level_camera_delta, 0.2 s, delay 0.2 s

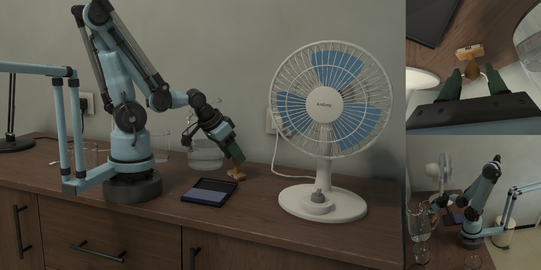R 93 354 1109, 52 82 24, -43 0 90, 50. Camera 422, 0 25 97, 100 0 0

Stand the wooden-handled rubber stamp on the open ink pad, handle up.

R510516504500500501500
